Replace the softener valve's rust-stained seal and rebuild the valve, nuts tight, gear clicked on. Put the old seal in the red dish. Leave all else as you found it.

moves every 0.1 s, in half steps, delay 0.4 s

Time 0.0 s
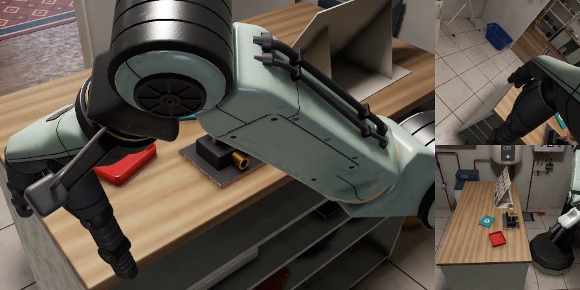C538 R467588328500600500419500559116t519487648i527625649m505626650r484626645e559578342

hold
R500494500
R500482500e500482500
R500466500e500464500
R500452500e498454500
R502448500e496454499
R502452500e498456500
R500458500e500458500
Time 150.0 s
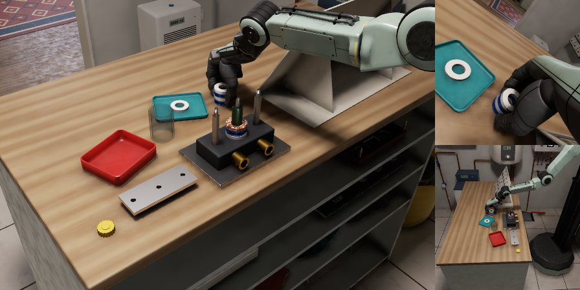C538 R508652493500600499459501591036t520529649i531584650m508583650r487552568e585571411

Ri500502500m500501500
Rt500499500i500502500m500502500
Rt500496500i500505500m500504500
Rt500493500i500507500m500505500r500498505
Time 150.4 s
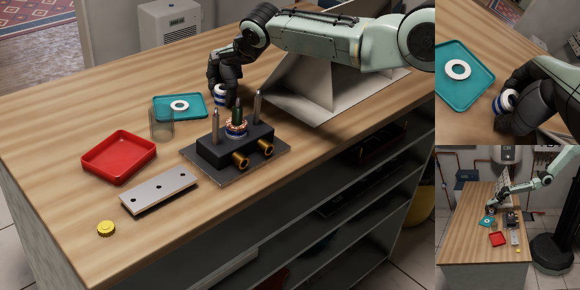C538 R508652493500600500459500591039t519527649i531585650m508584650r487552568e585571411

Rt500493500i500507500r500499506
Rt500495500r500499506
Rr500499506
Rt500501500r500498505
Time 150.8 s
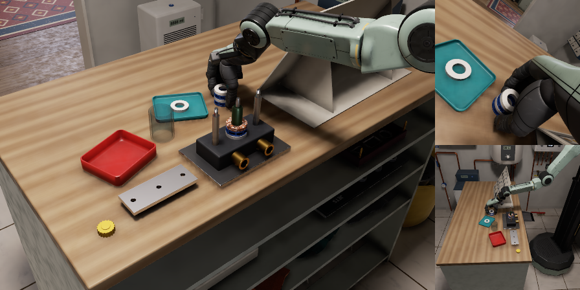C538 R508652493500600500459500591044t519525649i531588650m508588650r487552568e585571410

Ri500501500r500498504
Rt500502500
Rt500502500i500500499m501501500
Ri500499500
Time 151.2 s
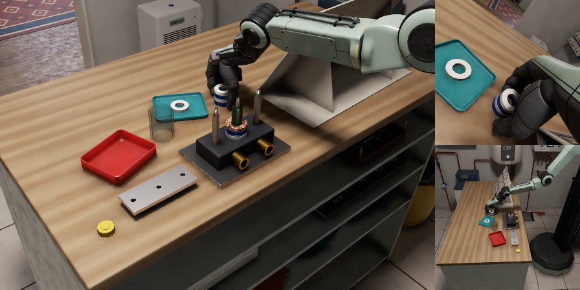C538 R508652493500600500459500591053t519519649i531593650m508590650r487550577e585571410

hold
R498496502m500502500
R500482500
R500462500t500499500m500501500
R500436500
R500420490500498500500
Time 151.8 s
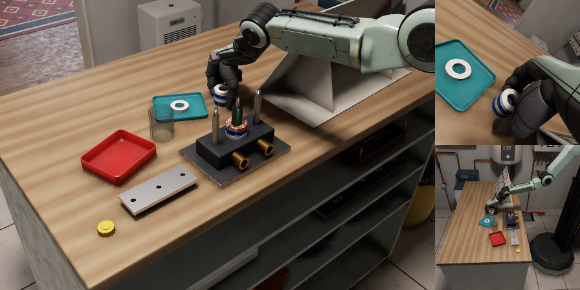C538 R508652493500600500459500591052t519521649i531592650m508591650r487548579e585571410

R504422468500494500500
R506428446498490500500
R506432432498488500500
R508434422500488498500
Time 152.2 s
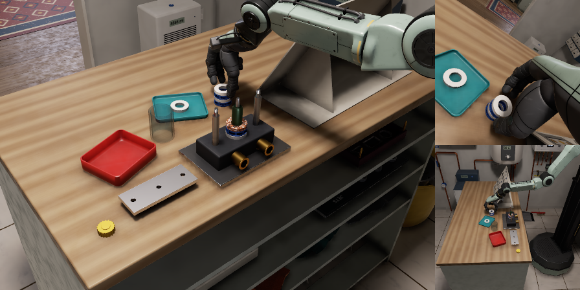C538 R508641493500600500459500591052t519521649i531592650m508592650r487548579e586573409

R509436418498486498500
R509438416498486500500
R510450412498486500500
R511466406498486498500
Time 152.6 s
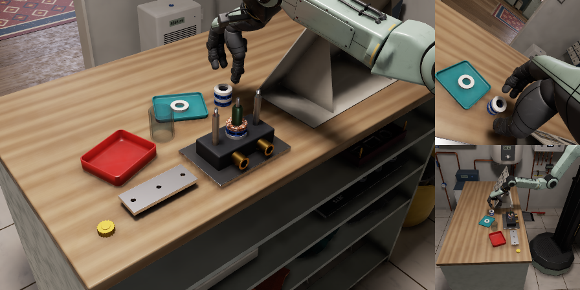C538 R509626480499600500453499588053t519521649i531592650m508592650r487548579e592578401

R510480408498486498500
R509492416498488500500
R505500436496492499500
R503502460496494497500
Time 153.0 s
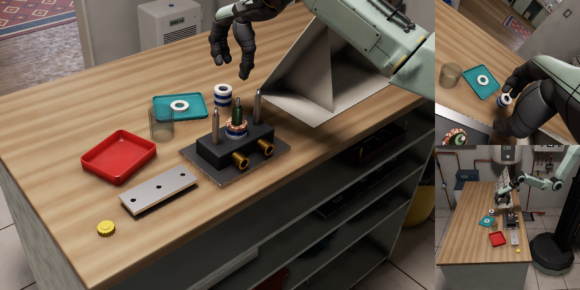C538 R512613462499600501444499583053t519521649i531592650m508592650r487548579e598583392

R501500482
hold
hold
hold
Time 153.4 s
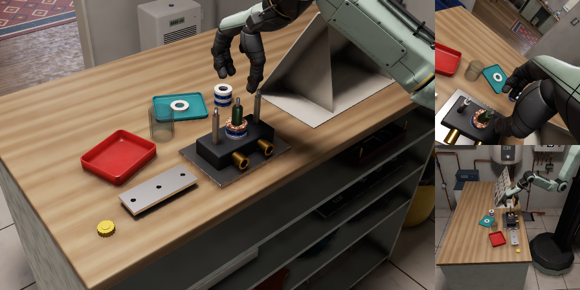C538 R514612446500600501438499578053t519521649i531592650m508592650r487548579e605586384

R500516500500500502500
R500534498
R500554498
R500566500
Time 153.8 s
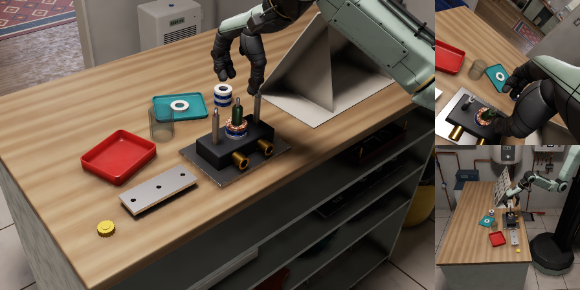C538 R514612444501600500437501578053t519521649i531592650m508592650r487548579e605586383

R500574500
R500570500
R500554500
R500536500
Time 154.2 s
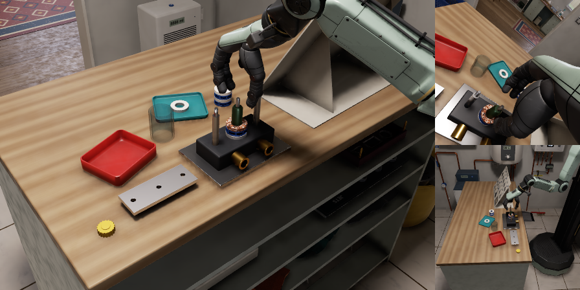C538 R514620444500600500437500578053t519521649i531592650m508592650r487548579e607586382

R502518498
R502506498
R500500500
Rt500502500i500498500m500498500
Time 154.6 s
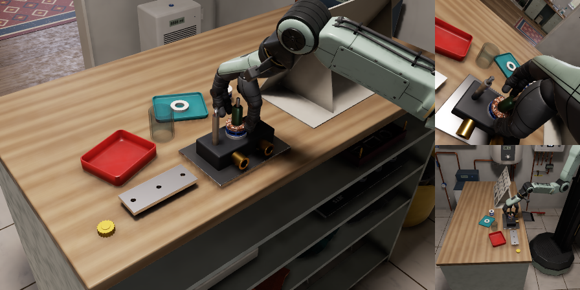C538 R513634444500600500437500578053t519521649i531592650m508592650r487548579e610587381

Rt500506500i500495500m500495500
Rt500509500i500492500m500492500
Rt500510500m500490500
Rt500504500i500495500m500495500
Rt500501500i500499500m500499500
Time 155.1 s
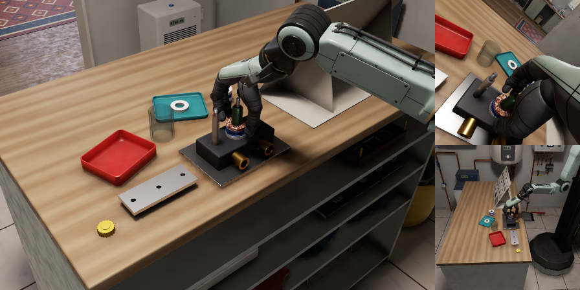C538 R514635444500600500437500578052t519521649i531591650m508592650r487548579e610587380

Rt501506498i500497499m500498498r500500499
Rt501511497i499496499m499496498r500500496
Rt501512497i499495499m499495498
Ri499494499m500494499r500500496
